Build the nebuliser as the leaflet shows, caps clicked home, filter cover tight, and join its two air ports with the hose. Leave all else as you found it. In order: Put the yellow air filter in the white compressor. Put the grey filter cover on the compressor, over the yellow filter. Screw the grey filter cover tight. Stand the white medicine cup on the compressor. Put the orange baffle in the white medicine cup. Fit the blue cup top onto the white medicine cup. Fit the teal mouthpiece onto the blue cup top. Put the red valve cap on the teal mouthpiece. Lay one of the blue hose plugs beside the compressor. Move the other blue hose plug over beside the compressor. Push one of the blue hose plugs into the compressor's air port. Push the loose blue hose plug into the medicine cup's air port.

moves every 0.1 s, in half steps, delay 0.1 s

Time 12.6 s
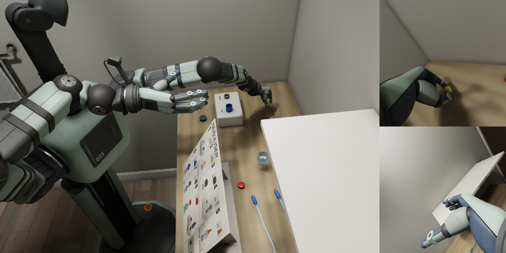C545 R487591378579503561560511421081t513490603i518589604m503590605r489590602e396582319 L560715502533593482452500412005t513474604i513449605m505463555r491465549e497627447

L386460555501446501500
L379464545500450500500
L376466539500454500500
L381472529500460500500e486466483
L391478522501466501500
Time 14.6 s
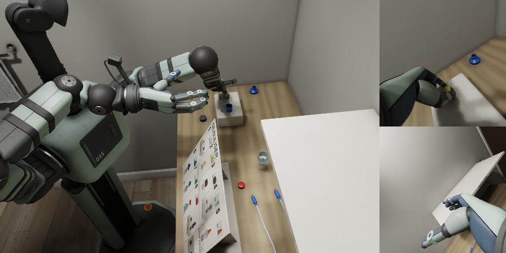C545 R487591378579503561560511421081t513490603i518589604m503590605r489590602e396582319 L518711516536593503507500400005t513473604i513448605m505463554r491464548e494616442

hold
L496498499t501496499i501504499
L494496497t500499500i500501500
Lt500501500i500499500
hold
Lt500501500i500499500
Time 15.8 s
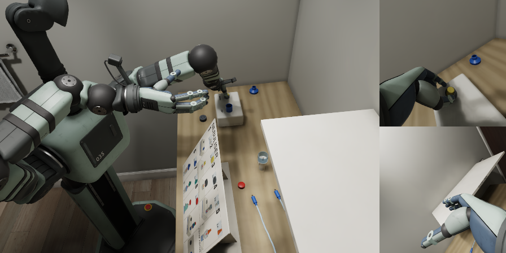C545 R487591378579503561560511421081t513490603i518589604m503590605r489590602e396582319 L517707516536593503507500400016t513481604i513440605m505463556r491465550e492613441

L490472498m500500504r500501503
Lm500500503r500500502
hold
Lr500500501
hold
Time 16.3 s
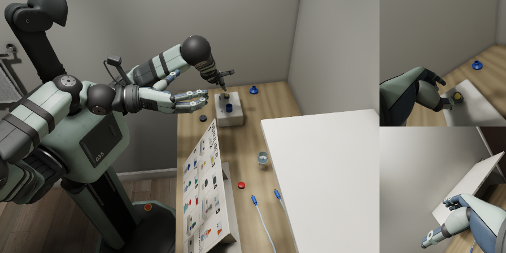C545 R487591378579503561560511421081t513490603i518589604m503590605r489590602e396582319 L515699515536593503507500400020t513484604i513438605m505464562r491466555e489606440

Lt500501501i500499501m500500501
Lt499507502i501492502m499499510
Lt500516501i503483501m499491527
Lt500522499i504480499m499467539
Lt500520497i503483497m500450531
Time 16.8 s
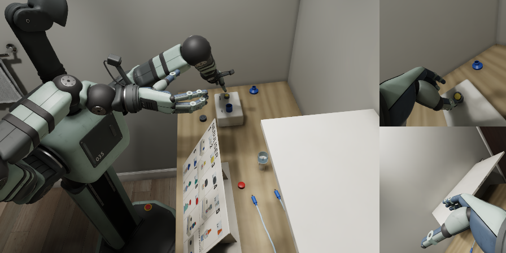C545 R486591378579502561560511421081t513490603i518589604m503590605r489590602e396582319 L515699515536593503507500400032t512491606i514429607m504463574r491466555e489606440

Li504490498m501460515
Lm501475502
hold
Li501499500
L496498499t500495502i501503501m500501500
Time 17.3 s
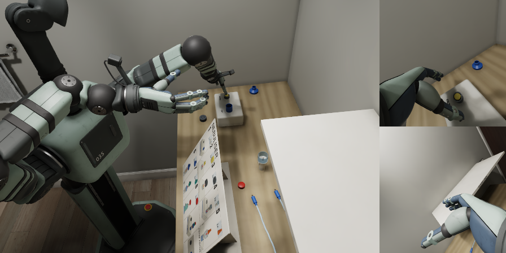C545 R487591378579503561560511421081t513490603i518589604m503590605r489590602e396582319 L515699515536593503507500400081t512510603i519411604m505411605r491466555e489606440

L475510485498492510500t500490502i500507501m500506500
L447528468497482520500i500510501m500509500e502516465
L422542453494474528500i500509499m500511500e504524458
L410550448492468532500t500497499m500505500
L410552448492468532500t500498500i500499499m500505500
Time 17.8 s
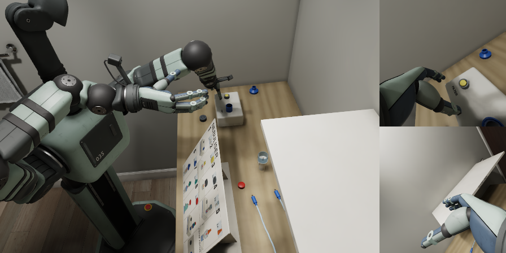C545 R487591378579503561560511421081t513490603i518589604m503590605r489590602e396582319 L505705510524597504518499402067t512501605i520423606m505420605r491466555e489608434

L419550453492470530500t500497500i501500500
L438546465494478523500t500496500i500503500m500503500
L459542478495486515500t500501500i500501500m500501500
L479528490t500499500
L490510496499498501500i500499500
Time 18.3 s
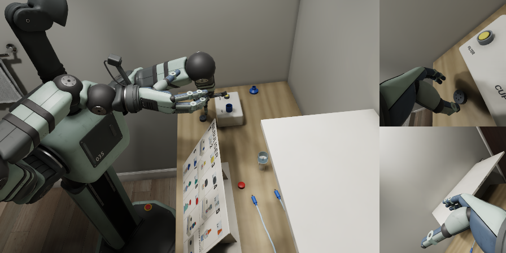C545 R487591378579503561560511421081t513490603i518589604m503590605r489590602e396582319 L487718499501600501540500408059t512497605i520425605m505425605r491466555e491615431

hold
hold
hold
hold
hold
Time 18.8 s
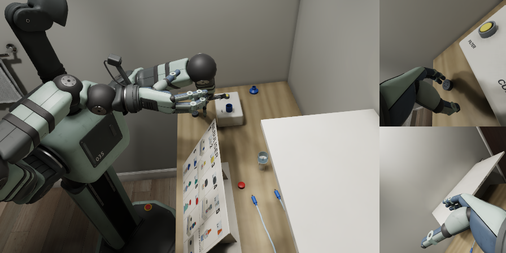C545 R487591378579503561560511421081t513490603i518589604m503590605r489590602e396582319 L486719499500600500540500409060t512497605i520425605m505425605r491466555e492616431

hold
hold
L499498501
L500496506501498499500
L498492516503494497500e501486527
L498488527504488496500e501472552
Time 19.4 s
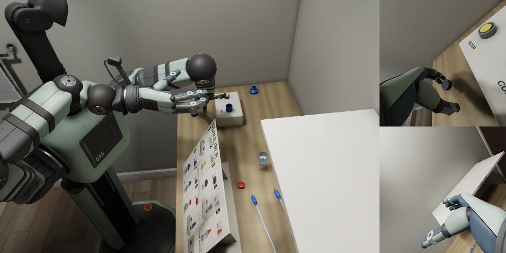C545 R487591378579503561560511421081t513490603i518589604m503590605r489590602e396582319 L486719499501600500541500409059t512497605i520425605m505425605r491466555e492616431

L497486534504484496500e497464575
L494486539504480493500e493462588
L488490539504476493500e487464604
L481494535504472496500e480470614
L477498525501472499500e472480618
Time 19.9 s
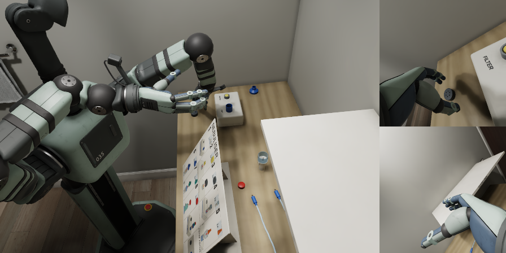C545 R487591378579503561560511421081t513490603i518589604m503590605r489590602e396582319 L486716508505600505555501416059t512497605i520425605m505425605r491466555e490607452

L473504515497472500500e468492614
L472508505496474501500e464504607
L473510498496476504500e466514594
L476510490496480504500e469520580
L480508488496484504500e475522563
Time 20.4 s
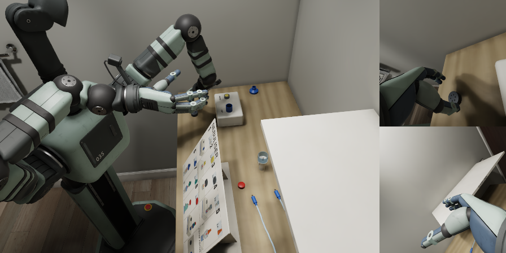C545 R487591378579503561560511421081t513490603i518589604m503590605r489590602e396582319 L479718512502600503575500434060t512497605i520425605m505425605r491466555e480607484

L485506490496488504500e482522545
L490502493497492503500e490512524
L493500496e497506508
hold
hold
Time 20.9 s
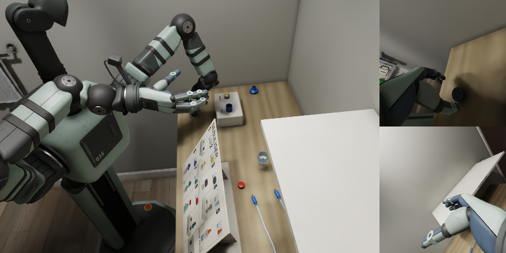C545 R487591378579503561560511421081t513490603i518589604m503590605r489590602e396582319 L476720510500600500580500440059t512497605i520425605m505425605r491466555e477610491

L499498499
L499500499i500502500m500501500
L497518500t500496500i500505500m500505500
L497538500i500506500
L496546499t500496500i500505500m500505500
L497540500t500496500i500505500m500505500
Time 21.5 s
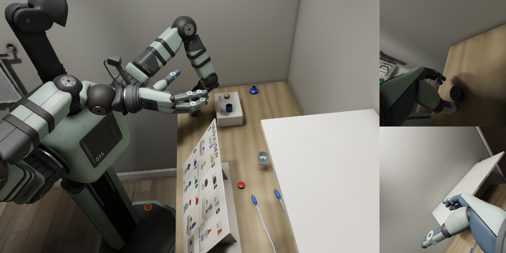C545 R486591378579502561560511421081t513490603i518589604m503590605r489590602e396582319 L476724510500600500580500439053t512494605i520429605m505428605r491466555e479613491

L497532500t500496500i500505500m500505500
L496522499t500496500i500505500m500505500
L497512500t500496500i500505500m500505500
Lt500496500i500505500m500505500
Lt500496500i500505500m500505500
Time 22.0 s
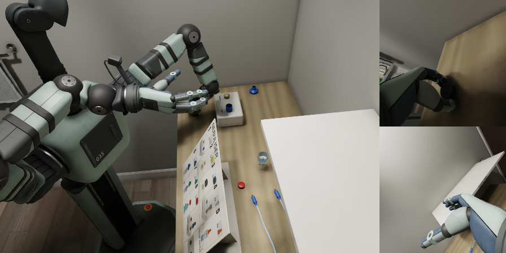C545 R487591378579503561560511421081t513490603i518589604m503590605r489590602e396582319 L476732510500600500580501439039t513488605i520437605m505437605r491466555e481621492

L497498497t500495500i500505500m500505500
Lt500495500i500505500m500505500
Lt500500499i500505500m500505500
Lt500495499i500501499m500501499
Lt501486498i499504499m500504498r500500498
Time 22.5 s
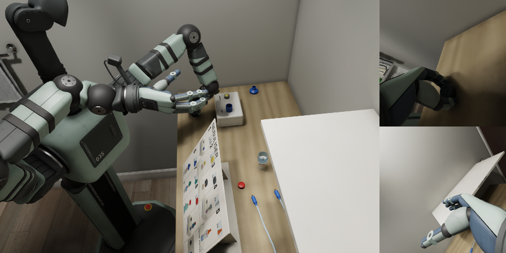C545 R487591378579503561560511421081t513490603i518589604m503590605r489590602e396582319 L476732509500600500580500439031t512486605i520443606m505443606r491466555e481620492

L499494501t502478495i499506498m500506497
L511464512501500501500t502479495i499509498m500509497r500500497
L526428525506498503500t502480495i499511497m500511496
L552408542510496507500r500500498
L574412554513492510500r500500498
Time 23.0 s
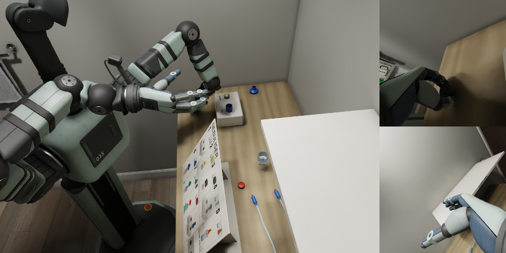C545 R487591378579503561560511421081t513490603i518589604m503590605r489590602e396582319 L480722513498600503580503440028t513483604i520442605m505442605r491466552e481612489

L595420550511488509500r500500498
L610428533506486506500
L613450502497484497500r500499498
L609472475489484488500
L584496469489488486500
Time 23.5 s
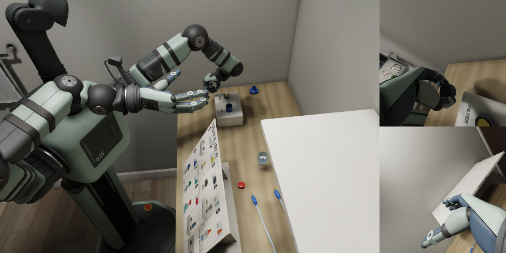C545 R487591378579503561560511421081t513490603i518589604m503590605r489590602e396582319 L507705521494600506586508450028t513483604i520443605m505442605r491466549e490618474

L551514475492492489500r500499498
L523516486
hold
L499498499499500499500
hold
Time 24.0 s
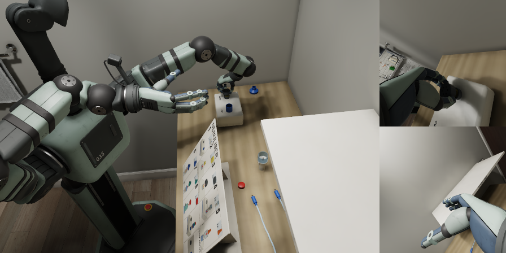C545 R487591378579503561560511421081t513490603i518589604m503590605r489590602e395582319 L517707516500600500589500454028t513483604i520443605m505442605r491464547e493623472

L497498500
L499504501
L499512501
L499518501
L499518501
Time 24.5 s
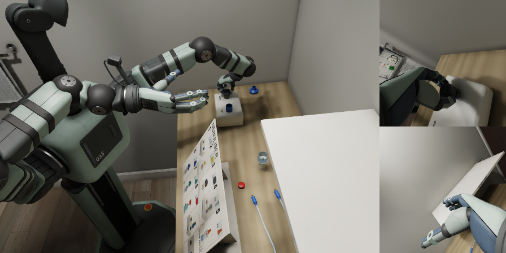C545 R487591378579503561560511421081t513490603i518589604m503590605r489590602e395582319 L518709516500600500589500454028t513483604i520443605m505442605r491464547e493625472

L497514500
L496508499
L496504499
hold
hold
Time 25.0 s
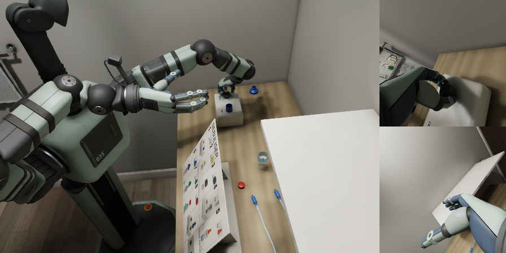C545 R487591378579503561560511421081t513490603i518589604m503590605r489590602e395582319 L518712517500600500589500454028t513483604i520443605m505442605r491464547e493627472

L499498499500526500500
L499498499500554500500
L499498499500580500500
L499498499500596500500
L500500500500604500500
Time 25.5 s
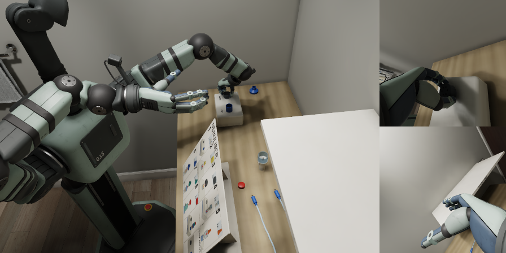C545 R487591378579502561560511421081t513490603i518589604m503590605r489590602e395582319 L518712517499600500562500422028t513483604i520443605m505442605r491464547e490615473

L500500500500604500500
L500498500500604500500
L500500500499604499500
L499500499499606499500
L499500499499604499500
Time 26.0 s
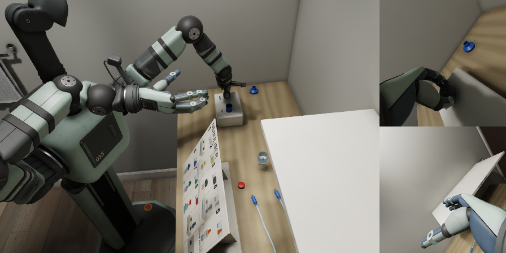C545 R487591378579502561560511421081t513490603i518589604m503590605r489590602e396582319 L518712516499600500482500402027t513483604i520443605m505442605r491464547e483604476

L499500499500606500500
L499500499500606500500
L500500497500606500500
L500500497499606499500
L499500499499606499500e502544537
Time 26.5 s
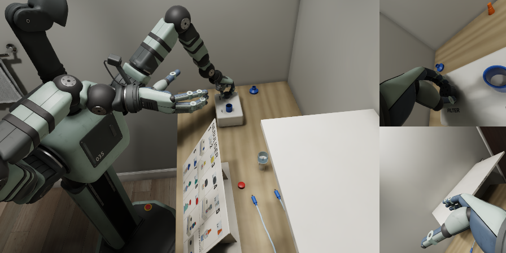C545 R486591378579503561560511421081t513490603i518589604m503590605r489590602e396582319 L518712516500600501406500465027t514483604i520443605m505442605r491464547e473602490

L499500499499606499500t500479494m500509497r500499500
L500500497500608500500
L500500497500604500500
L499500499500590500500
L500498500499572499500
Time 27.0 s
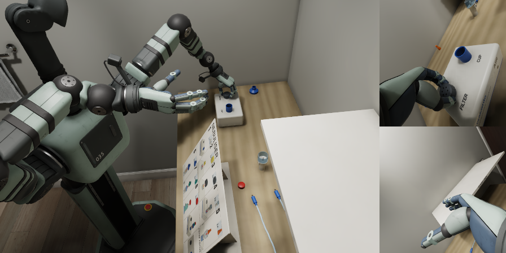C545 R487591378579503561560511421081t513490603i518589604m503590605r489590602e396582319 L518712516500600500412500547028t514484604i520444605m505443605r491464547e473613498

L500498500500540500500
hold
L500498500500502500500
hold
hold
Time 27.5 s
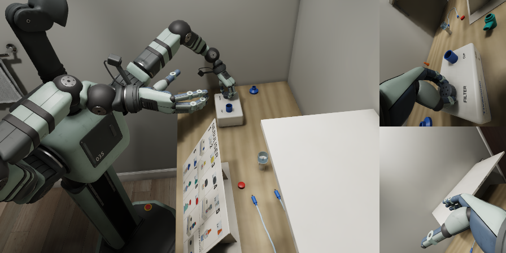C545 R487591378579502561560511421081t513490603i518589604m503590605r489590602e396582318 L518712516501600500432501573027t514483604i520443605m505443605r491464547e473620502

L500500500501496501500t499484496i499507498m500507498
L500500500501492501500t500495499i500502499m500502499
L500498500500490500500t500501500i500499500m500499500
L500498500500488500500
L500498500500474500500i500499500m500499500
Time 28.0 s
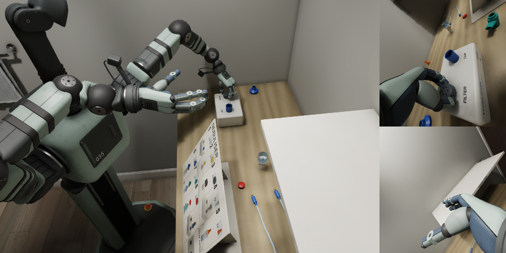C545 R487591378579502561560511421081t513490603i518589604m503590605r489590602e396582318 L518712516500600500429500570030t513485604i521443605m506442605r491464547e473619501

L500498500500456500500t501500500i500499500m500499500
L499498499500428500500t500502500i500497500m500497500
L499498499501404501500t500505500i499491500m500493500r500501502
L496498499501390501500t500506499m500492500r500501504
L497496500503388500500t500504500r500501504e507446449
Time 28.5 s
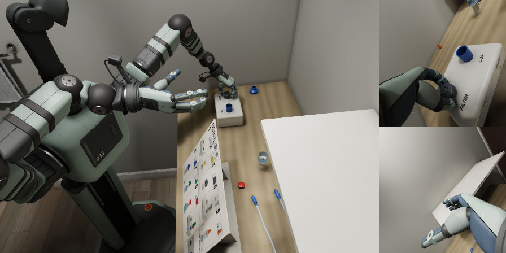C545 R487591378579503561560511421081t513490603i518589604m503590605r489590602e395582318 L519712516500600500401500517040t513489604i520436605m506436605r491464548e475607492

L497496500503388500500t499500500r500501505
L497496503501388499500r500501504
L496498504501390499500r500501504
L497498503503392500500t500499500
L499498501501390501500
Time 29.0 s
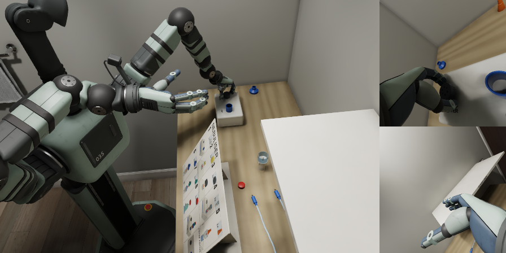C545 R487591378579503561560511421081t513490603i518589604m503590605r489590602e396582319 L518712516500600500425500433045t513490604i520433605m506432605r491466554e478600480

L499496501501388501500
L496496501503386500500
L494498503503386500500
L493498501501386499500
L494498500501388499500
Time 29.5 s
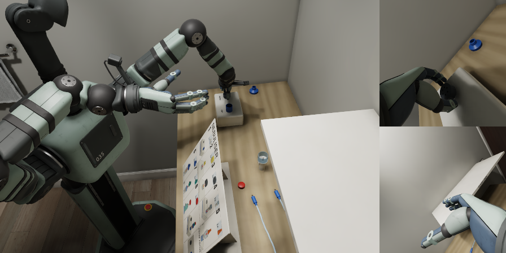C545 R487591378579503561560511421081t513490603i518589604m503590605r489590602e396582319 L518712517499600500526500403045t513490604i520433605m506432605r491466556e489611471

L496498499500404500500
L496498499500424500500
L496498496500456500500
hold
hold
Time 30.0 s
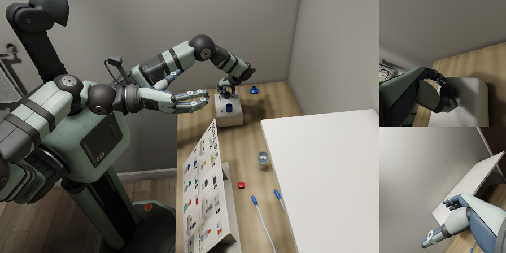C545 R487591378579503561560511421081t513490603i518589604m503590605r489590602e395582319 L518712517500600500579500439045t513490604i520433605m506432605r491466556e492622471

hold
L497496500500500500500t500498500i500501500m500501500
L499494499t500495500i500505500m500505500
L499496499t500495500
Lt500495500i500505500m500505500
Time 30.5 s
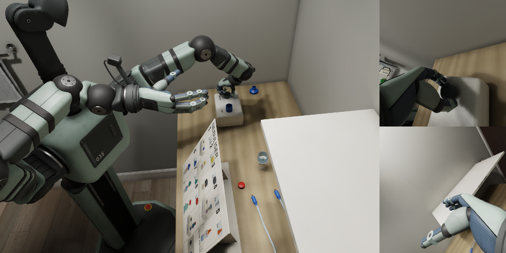C545 R487591378579503561560511421081t513490603i518589604m503590605r489590602e395582319 L518712516499600500580501440040t513487604i520435605m506435605r491466556e493622471

Lt500496500i500504500m500504500
L497498500500504500500t500496500i500504500m500504500
L497498500500528500500t500496500i500504500m500505500
L499498499499556499500t500501500i500504500m500499500
L497498497499586499500t500493499i500502500m500503499r500500499
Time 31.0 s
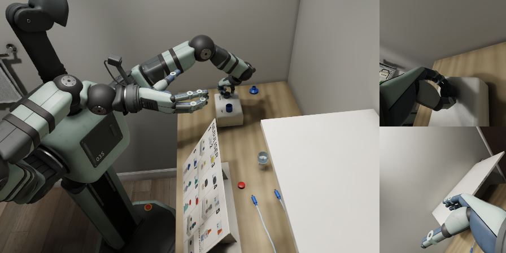C545 R487591378579503561560511421081t513490603i518589604m503590605r489590602e395582319 L518712516499600500575501434031t513483605i520440605m505440605r491466556e492620471

L496498499500604500500t501484496i499506498m500507497r500500497
L496498499500614500500t501480495i499507498m499509497
L497498500500616500500t501480495i499509498m499510497
L497498500500614500500t500479494i499510498r500500498
L497498500500616500500t500480494m500510497r500500498
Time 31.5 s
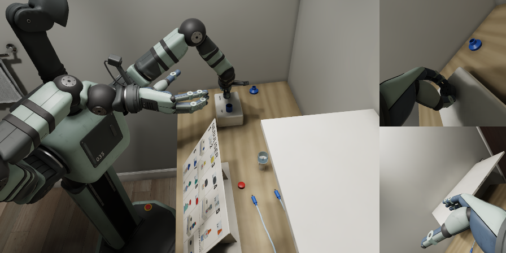C545 R487591378579502561560511421081t513490603i518589604m503590605r489590602e395582319 L518712516499600500495500400028t514481604i520441605m505440605r491466553e485605472

L497498500499612499500r500500498
L497498500499610499500r500500498
L497498500499610499500
L499498501500610500500r500499498
L499498501500614500500
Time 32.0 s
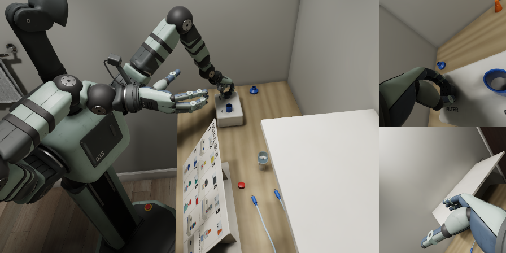C545 R486591378579503561560511421081t513490603i518589604m503590605r489590602e396582319 L518712516500600500413500451027t514481604i520441605m505440605r491466550e475600485

L500498500499616499500
L500498500499616499500t500480494r500499498
L500498500500616500500
L499498501500602500500
L499498501500582500500
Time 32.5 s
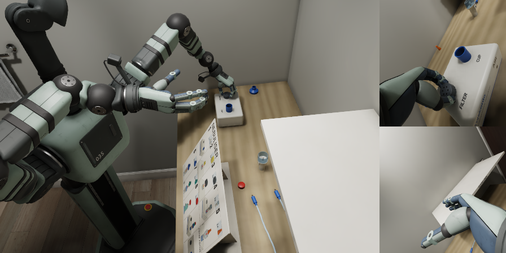C545 R486591378579503561560511421081t513490603i518589604m503590605r489590602e396582318 L518712516501600500412501548028t513482604i520442605m505441605r491464547e473613498

L499498501500552500500
hold
hold
L500498500501496501500t499482495i499507498m500507498
L500498500501492501500t499492498i499503499m500503499
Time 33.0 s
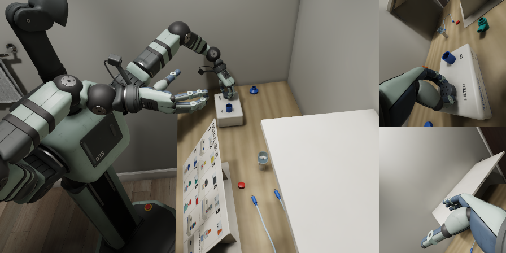C545 R487591378579503561560511421081t513490603i518589604m503590605r489590602e396582318 L518712516501600500438501579028t514482604i520442605m505441605r491464547e472621503

L499498501501490501500t501500500i500499500m500499500
L499498501501488501500t501500500
L499498501500474500500t501500500i500499500
L499498501500456500500t500501500i500499500m500499500
L497498500500428500500t500502500i500498500m500498500
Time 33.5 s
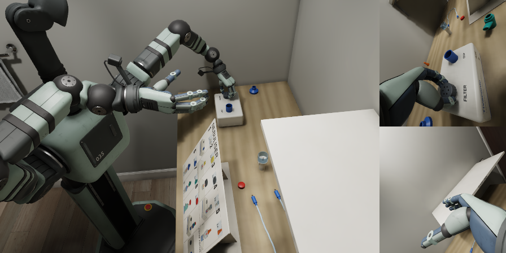C545 R487591378579503561560511421081t513490603i518589604m503590605r489590602e396582318 L518712516501600500430500571031t514484604i520440605m505440605r491464547e472619502

L497496497501404501500t500505500i500493500m500494500r500501502e503438463
L497496497501392501500t499506500i500492500m500494500r500501504
L496496499501390501500t499504500i500495500m500495500r500501504
R497500500 L494498500503388500500r500501505
L497498500503390500500r500501504
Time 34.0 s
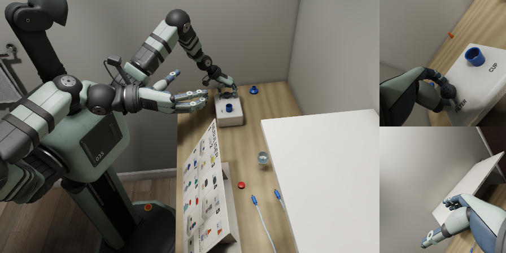C545 R486591378579502561560511421081t513490603i518589604m503590605r489590602e396582318 L518712516500600500400500496044t513490604i520432605m505433605r491465550e474605492

L497498500501392499500r500501504
L499496501501394499500r500500502
L499496501503392500500
L499496501503390500500t500499500
L499498501503386500500
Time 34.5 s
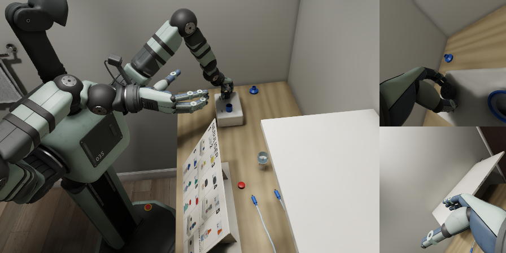C545 R487591378579502561560511421081t513490603i518589604m503590605r489590602e396582319 L518712516500600500446500416045t513490604i520432605m505432605r492466555e481600476

L499498501500386500500
L499498501500388500500
L496498501501390499500
L496498499501406499500
L496498499500424500500
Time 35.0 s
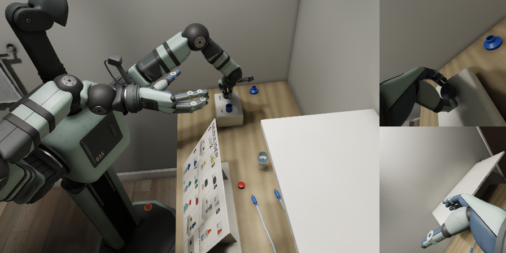C545 R487591378579503561560511421081t513490603i518589604m503590605r489590602e396582319 L518712516500600500543500410045t513489604i520432605m505432605r492466555e489612471

L496496499499456501500
L496496499500484500500
L496498499500498500500
hold
hold
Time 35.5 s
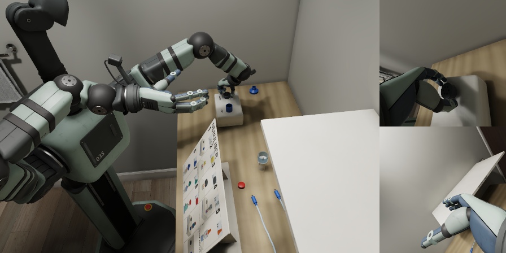C545 R487591378579502561560511421081t513490603i518589604m503590605r489590602e396582319 L518712516500600500572500431045t513489604i520432605m505432605r492466555e492619471

hold
hold
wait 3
Lt500497500i500503500m500503500
L499500499t500495500i500505500m500505500
Lt500495500
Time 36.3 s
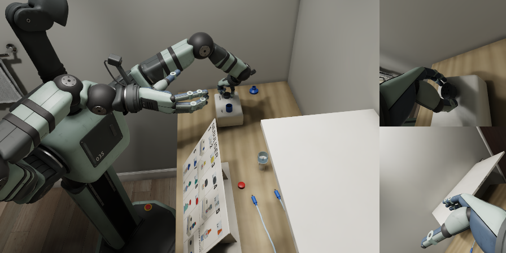C545 R487591378579503561560511421081t513490603i518589604m503590605r489590602e396582319 L518712516500600500572500431042t513488604i520434605m505434605r492466555e492619471

L496500499t500495500i500505500m500505500
L496500499t500496500i500505500m500505500
L497500500500504500500t500496500i500505500
L497498500500526500500t500499500i499500500m500499500
L499498499500554500500t500492498i499503499m500503499
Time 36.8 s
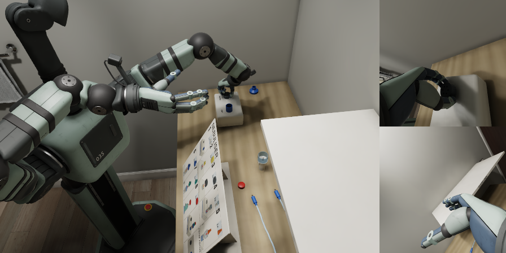C545 R487591378579503561560511421081t513490603i518589604m503590605r489590602e396582319 L518712516499600500571500430031t513483605i520440605m505439605r492466555e492619471

L499498499500582500500t501484496i499507498m500507498r500500498
L497498500500598500500t501481495i499510498m500510497
L496496499499606499500t500486497i499507499m500507498r500500497
L497496500499610499500t500485496i499508498m500509497
L497498500499610499500t500482495i499510498r500500498
